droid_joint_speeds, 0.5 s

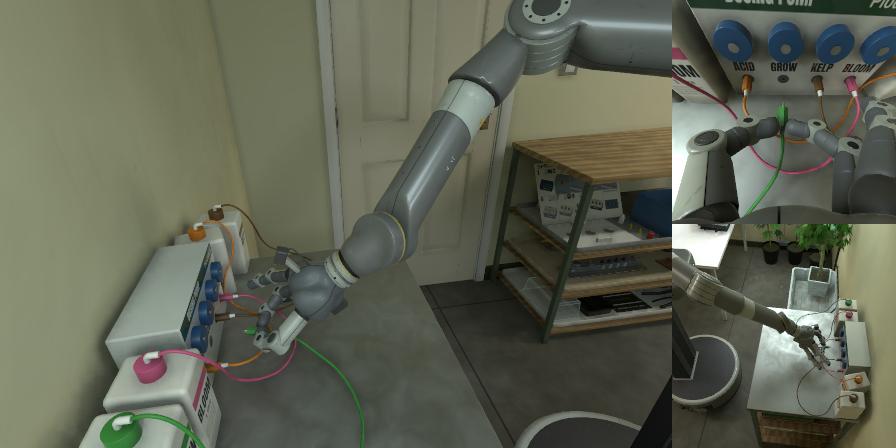R joints 47 76 39 87 14 -28 44, 834 -221 62, 81 -10 -58, -12 -99 0, 7, tips 0 -18 158, 30 104 171, 0 12 161, -30 104 171. Torso joints 913. Camera 769 263 509, -15 -87 -47, -98 21 -6

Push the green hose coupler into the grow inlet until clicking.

[-0.10, 0.12, -0.02, -0.28, -0.04, 0.14, -0.03, 1.00, 0.000, 0.004, -0.003, 0.000, -0.005, 0.002, 0.000, -0.007, -0.005, 0.000, -0.006, 0.004, 0.000]
